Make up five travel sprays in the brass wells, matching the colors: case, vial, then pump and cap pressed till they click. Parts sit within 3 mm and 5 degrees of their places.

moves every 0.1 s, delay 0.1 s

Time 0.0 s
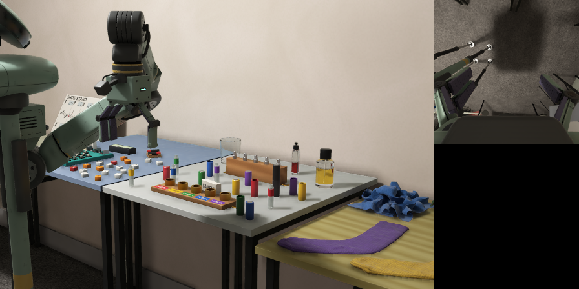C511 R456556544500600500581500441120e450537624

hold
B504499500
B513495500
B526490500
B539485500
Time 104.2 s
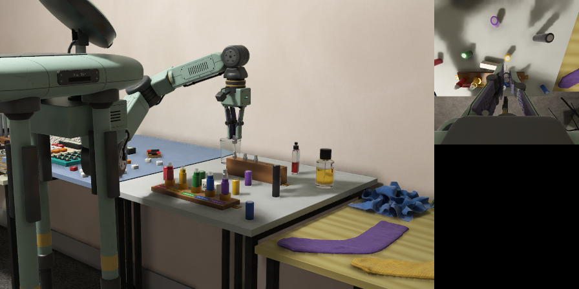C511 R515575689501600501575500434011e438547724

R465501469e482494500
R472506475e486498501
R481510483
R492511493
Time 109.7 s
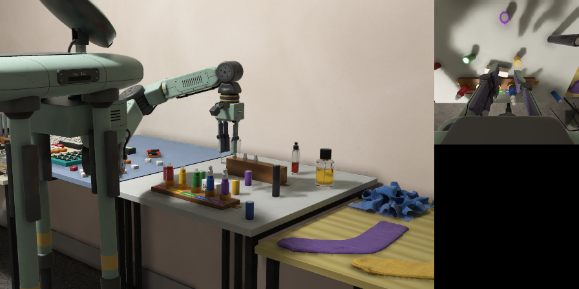C511 R513588700500600499575500434029e433556729

R530502550
R529503549
R529505549
R529506549
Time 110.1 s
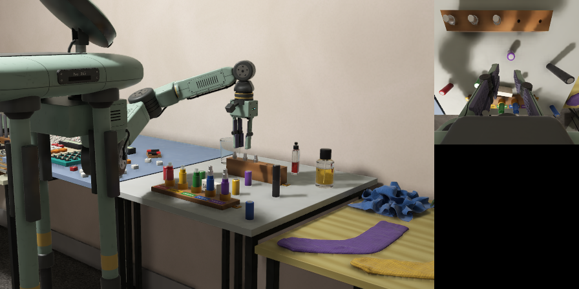C511 R526589721499600499575500434029e441558728

R526509543
R522513536
R514515522
R506515509
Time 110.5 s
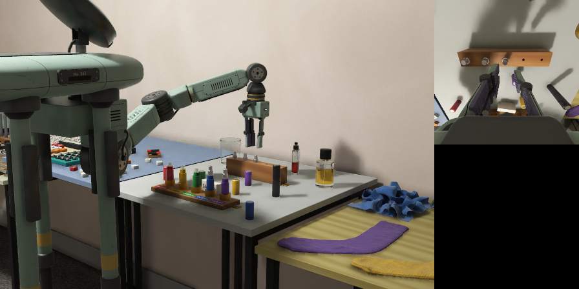C511 R536593739499600499575500434029e452560725

R501509501
R500503500
hold
hold
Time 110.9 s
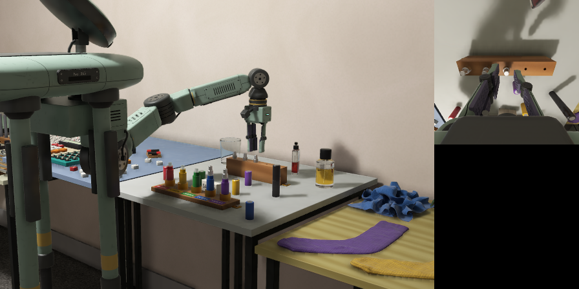C511 R538597742500600500575500434029e453561725

hold
R500507500
R500513500
R500516500
R500513500
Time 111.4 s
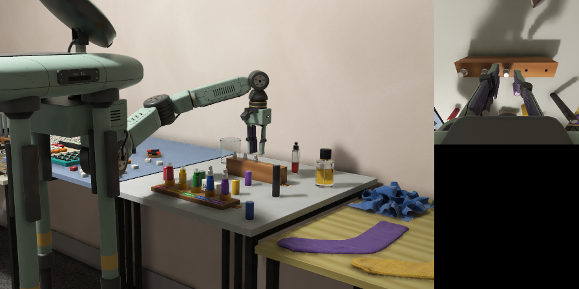C511 R538600742500600500575500434029e452563726

R500508500
hold
hold
hold
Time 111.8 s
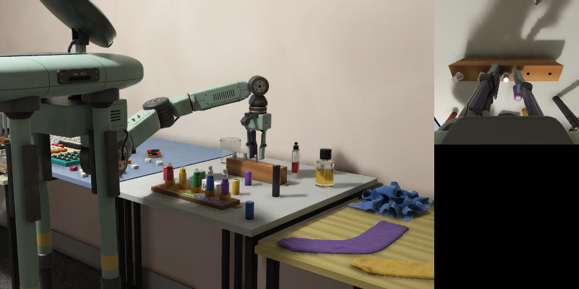C511 R538603742500600500575500434029e452565727

hold
R500500500500500500471
hold
hold
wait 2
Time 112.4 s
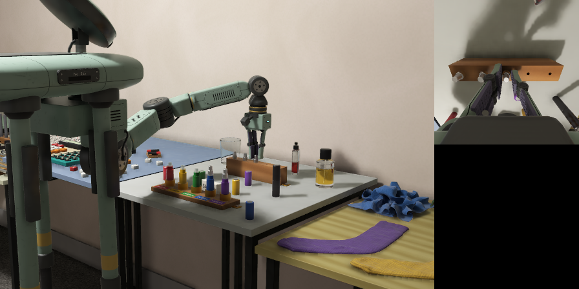C511 R538603742500600500575500434014e452565727

hold
hold
hold
R500495500
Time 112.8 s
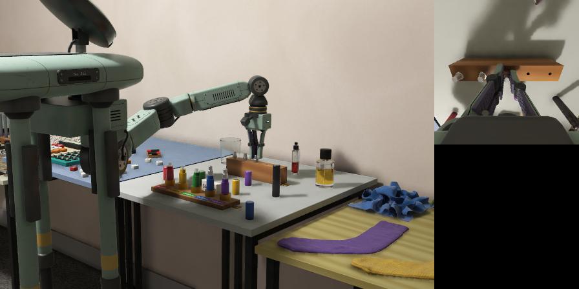C511 R538603742500600500575500434011e452565727

R500487500
R500475500
R500465500
R497463497
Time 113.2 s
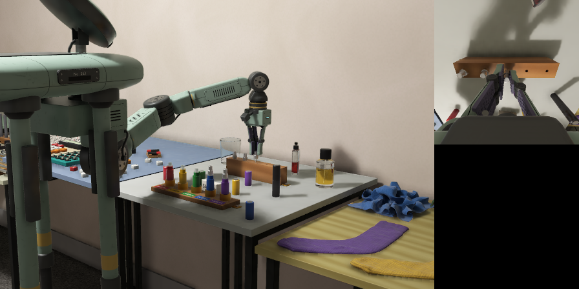C511 R538598742500600500575500434011e452562726

R492471490
R483479482
R474484472
R468487465
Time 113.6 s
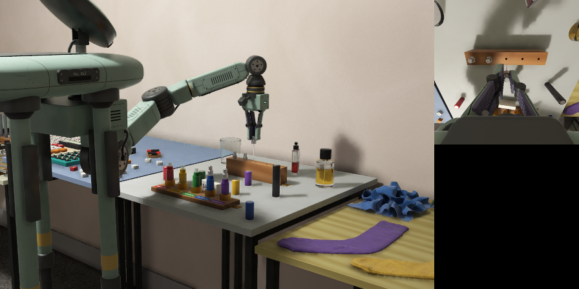C511 R534585738500600500575500434011e450555724

R465488461
R465490461
R466492461
R466493461
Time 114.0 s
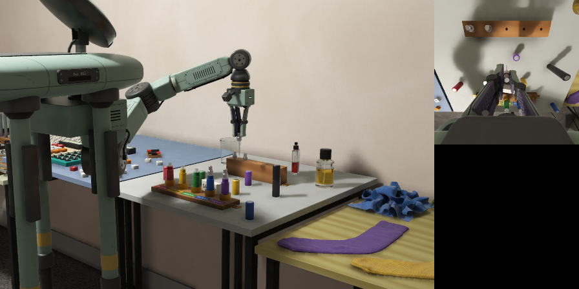C511 R520579722501600501575500434011e436553727

R465493461
R464493460e474493499
R465494461e477492497
R465496460e479493497
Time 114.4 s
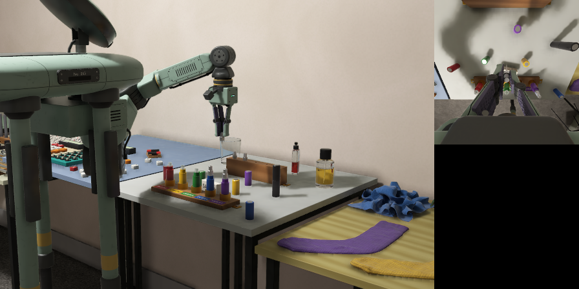C511 R505576705501600501575500434011e425550727

R465498460
R469501465
R476506473
R485510482
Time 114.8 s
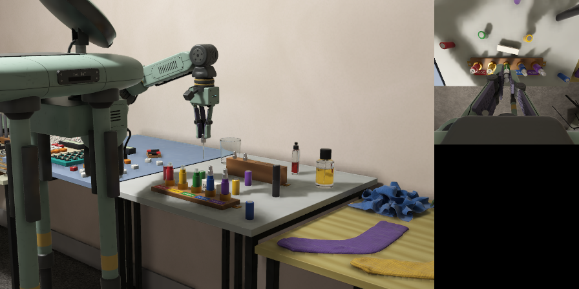C511 R491575688501600501575500434011e416548726

R493512492
R498509498
R500505500
hold
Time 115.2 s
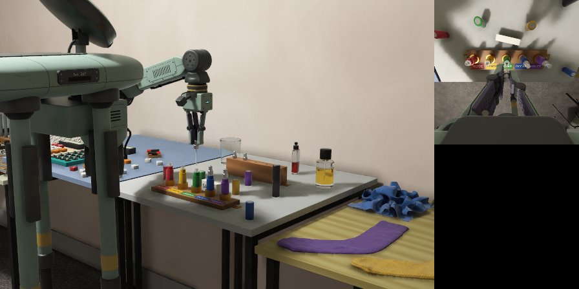C511 R487579684500600500575500434011e414549727

hold
hold
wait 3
R500506500
R500512500
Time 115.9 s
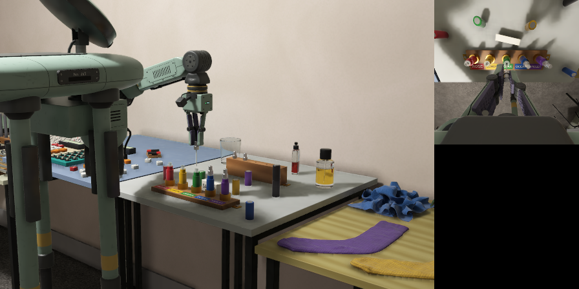C511 R487580684500600500575500434011e414550727

R500519500500500499500
R500524500e493511504
R500526500499500499500
R500524500
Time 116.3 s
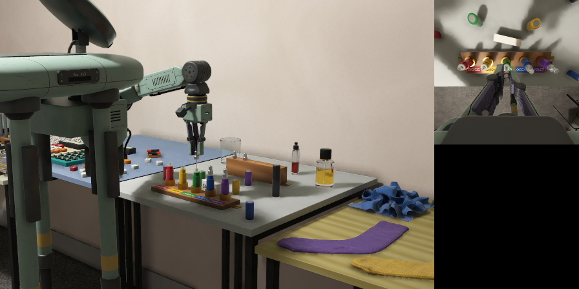C511 R487589684501600500575499434011e412553728

R500519500
R500512500
R500506500
hold
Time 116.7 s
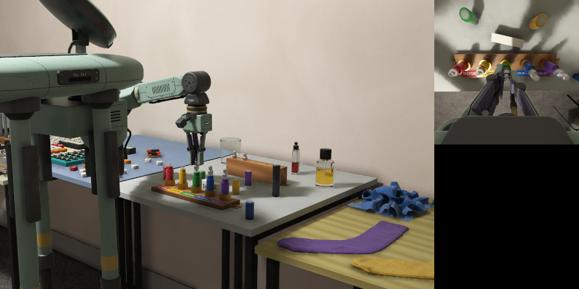C511 R487596684501600499575498434011e411558730

hold
hold
R500504500501500501500
R500508500
R501512500
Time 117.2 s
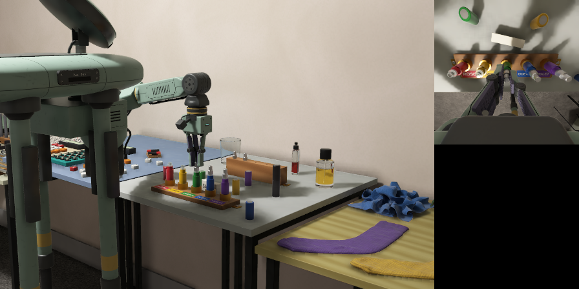C511 R487597684501600500575499434011e411558730

R500517500500500501500
R500518500
hold
hold
R500508500
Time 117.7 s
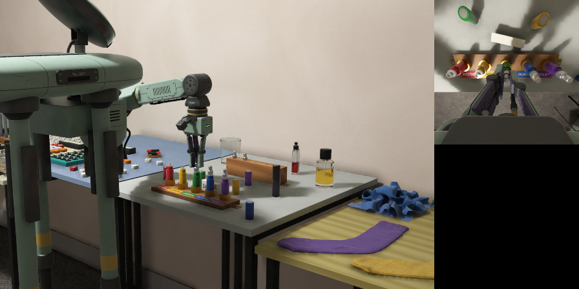C511 R487597684500600500575500434011e412558730

R500500500
R500498500
hold
hold
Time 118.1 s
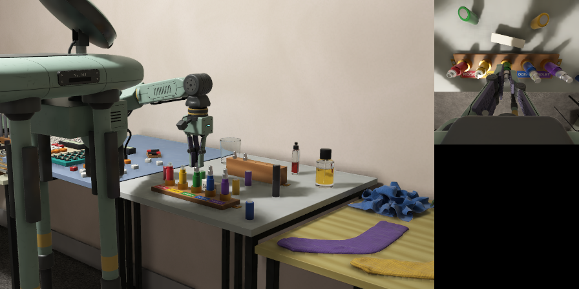C511 R487597684500600500575500434011e412558730

hold
R500500500500500500518
hold
hold
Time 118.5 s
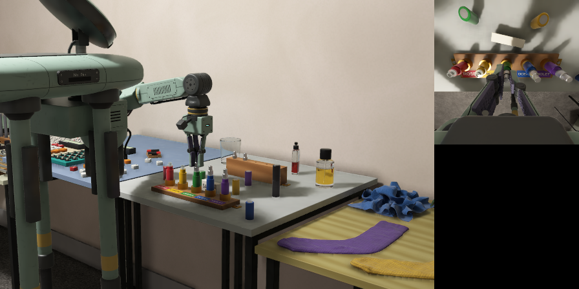C511 R487597684500600500575500434013e412558730

hold
hold
hold
R500499500
R500491501
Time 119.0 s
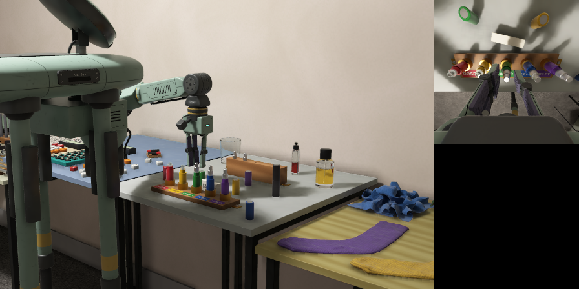C511 R487597684500600500575500434029e412558730

R502483503
R509483514
R517486527e505497500
R524492538e507497500
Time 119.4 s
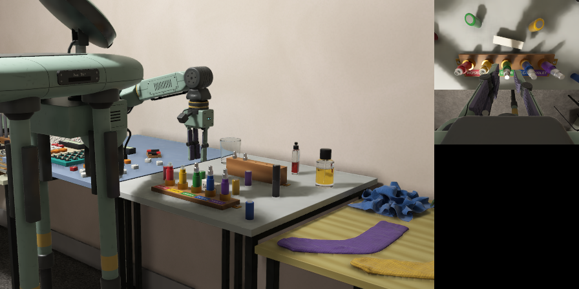C511 R488591686500600500575500434029e413556729

R529495544e506488496
R531498547e509489496
R530498548e515497499
R531500549e520503502
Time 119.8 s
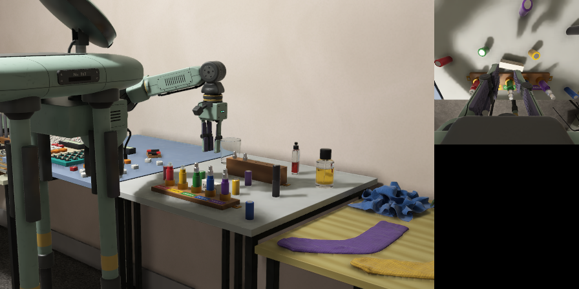C511 R500589704499600499575500434029e417553728

R531502548
R531502548
R531503548
R531504548
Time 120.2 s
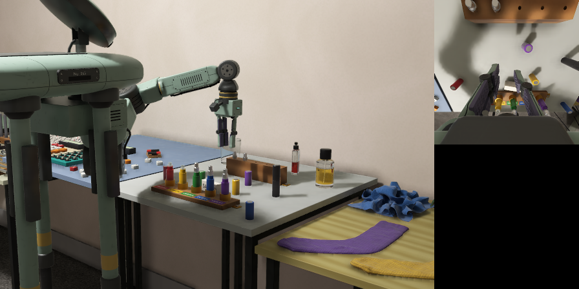C511 R513589725499600499575500434029e427554729

R530506546
R528510543
R523513535
R514515521
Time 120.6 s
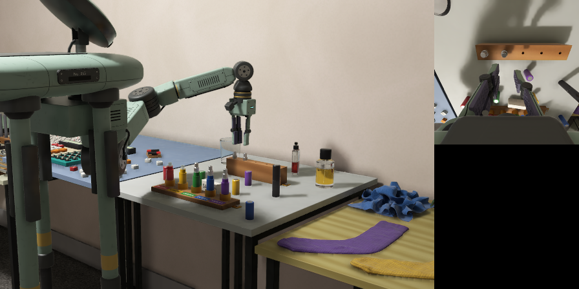C511 R525591744499600499575500434029e441557728

R505514507
R501509501
hold
hold
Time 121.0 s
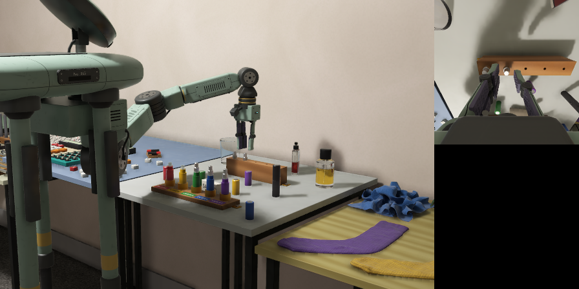C511 R528597750499600500575500434029e445559728

hold
hold
R500507500
R500514500
R499516500
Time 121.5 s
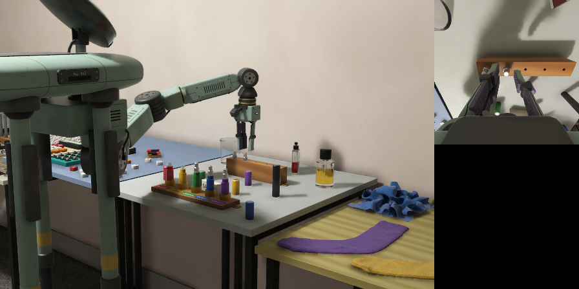C511 R529598750500600500575500434029e444560728

R500513500
R500508500
hold
hold
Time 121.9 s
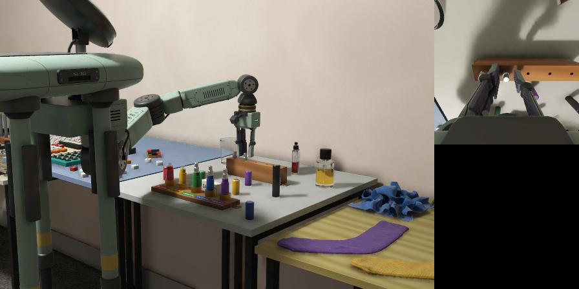C511 R529603750500600500575500434029e443563729

hold
hold
R500500500500500500471
hold
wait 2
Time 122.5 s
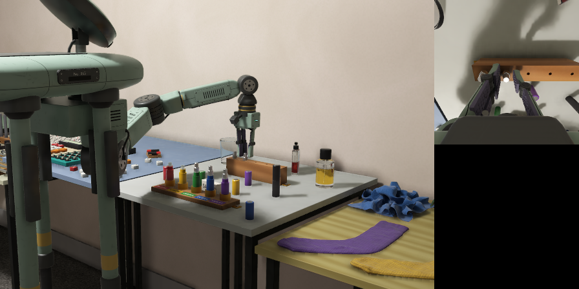C511 R528603750500600500575500434022e443563729

hold
hold
hold
hold
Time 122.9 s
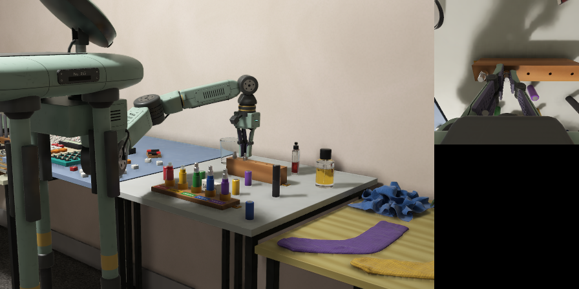C511 R528603750500600500575500434011e443563729

R500495500
R500486500
R500475500
R500465500
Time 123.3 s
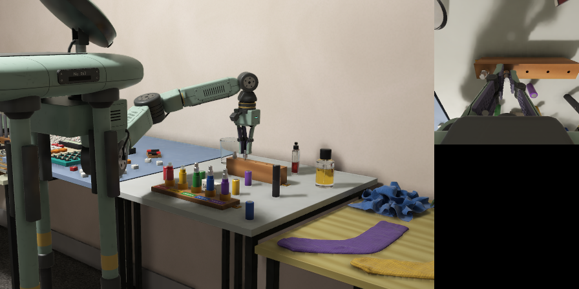C511 R528599750500600500575500434011e444561728

R497464497
R491471491
R482478482
R473484472
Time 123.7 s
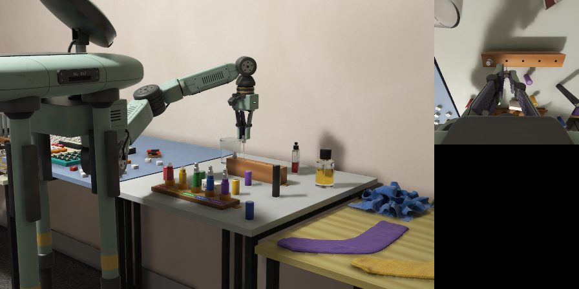C511 R526586747500600500575500434011e444554726

R467487466
R464489463
R464490463
R463491462
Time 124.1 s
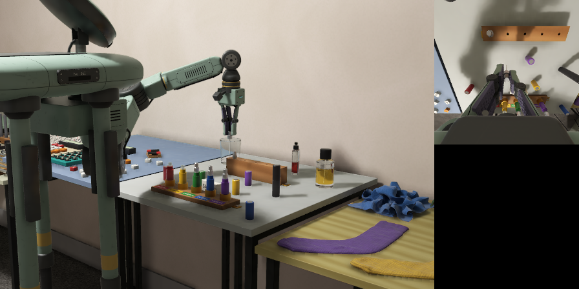C511 R512580732500600501575500434011e429551727

R464492462
R464494462
R463494462e468495495
R464494462e470494493
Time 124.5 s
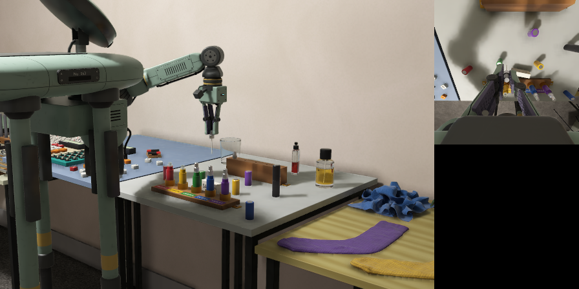C511 R496577716501600501575500434011e414549727

R464496462e471496493
R463498462
R467501466
R474506472
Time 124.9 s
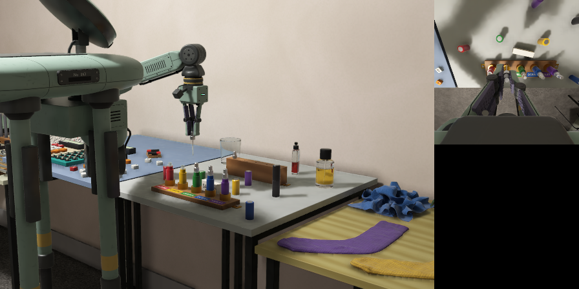C511 R481575700501600501575500434011e402547724

R483510482
R493512492
R498510498
hold
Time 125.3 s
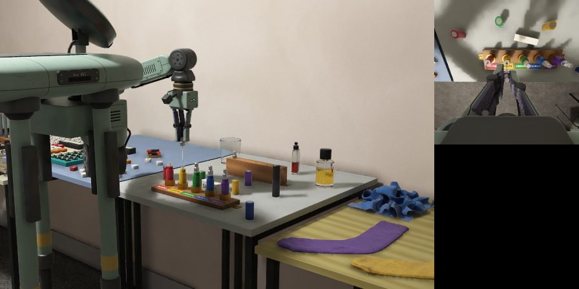C511 R475579694500600500575500434011e396549723

hold
hold
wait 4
R500506500500500499500
R500512500e495505501
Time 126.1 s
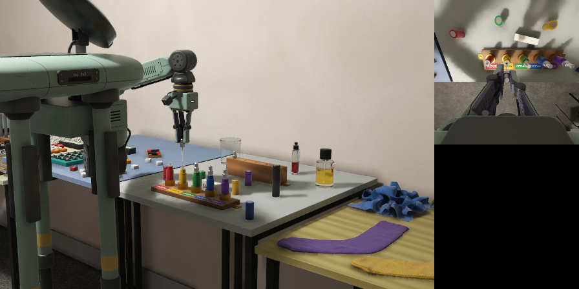C511 R475580694500600500575500434011e396550723

R500519500500500499500e494508502
R500524500500500498500e493513503
R500526500e494515504
R500524500e496512503
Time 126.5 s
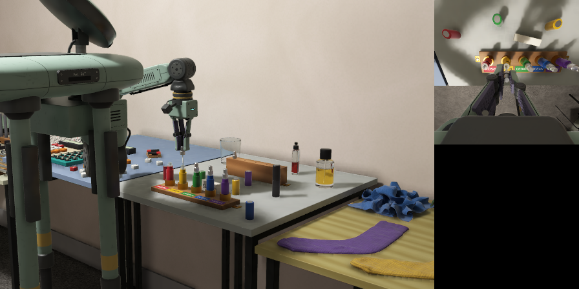C511 R475587694502600500575499434011e393554724

R500518500
R500512500
R500506500
hold
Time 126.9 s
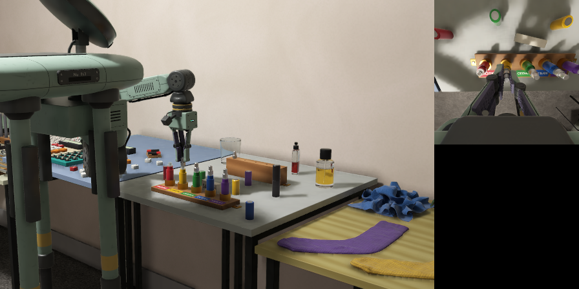C511 R475595694502600500575498434011e392558725

R500504500
hold
R500503500
R500500500500500501500
R500496500500500502500
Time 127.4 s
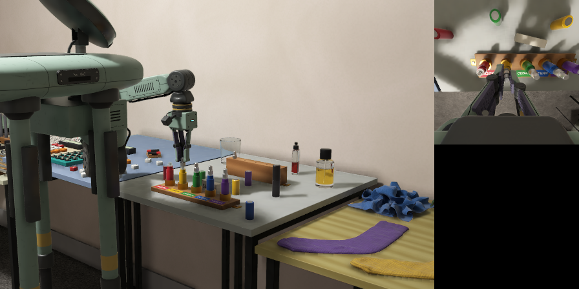C511 R475595694502600500575498434011e392558725

R500495500500500502500
hold
hold
hold
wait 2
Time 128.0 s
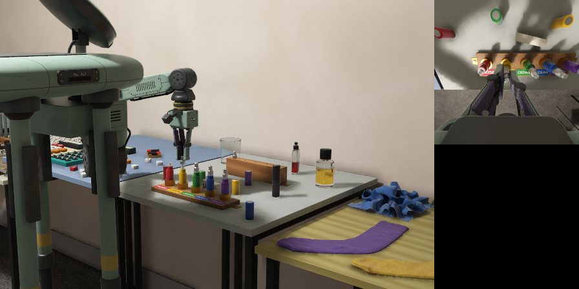C511 R475594694500600500575500434011e394556725

hold
R500501500
R500503500
R500505500
R500506500
R500504500
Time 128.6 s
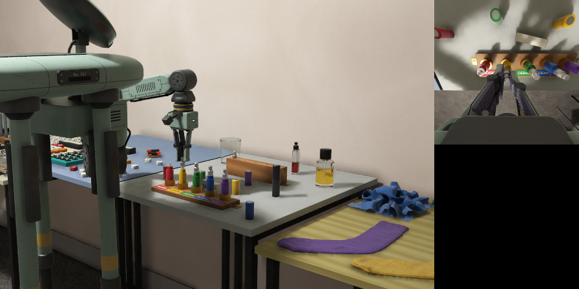C511 R475595694500600500575500434011e393557725

hold
hold
R500504500
R500509500
R500513500
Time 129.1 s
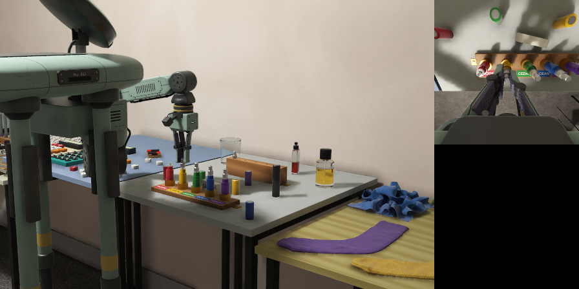C511 R475597694500600500575500434011e393558726

R500517500
hold
R500517500
hold
hold
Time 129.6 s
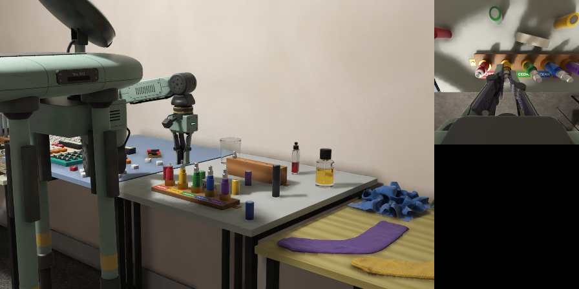C511 R475597694501600500575500434011e393558726

R500508501
R500500501
R500498500
hold
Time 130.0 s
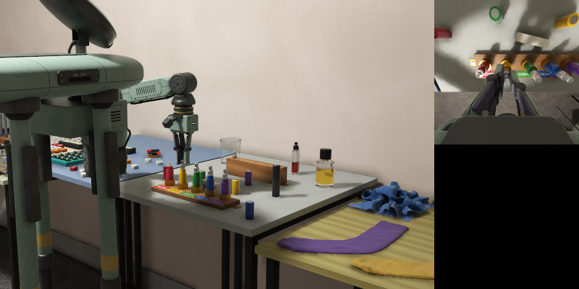C511 R475597694500600500575500434011e393558726

hold
hold
R501500501500500500518
hold
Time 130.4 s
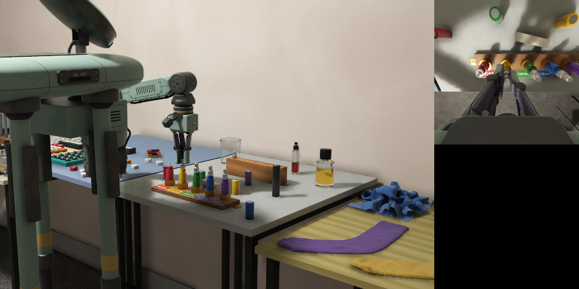C511 R475597694500600500575500434011e393558726

R500500500
hold
hold
hold
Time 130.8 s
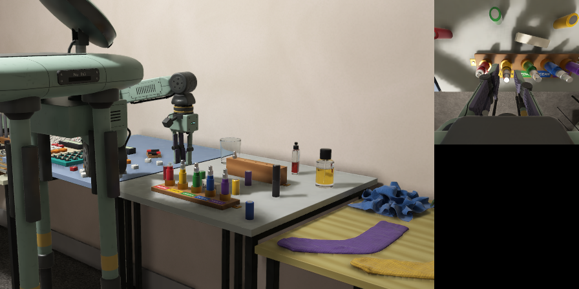C511 R475597694500600500575500434029e394558726

R500499500
R500491500
R502483503
R509483513e507491499
R518486526e512493501
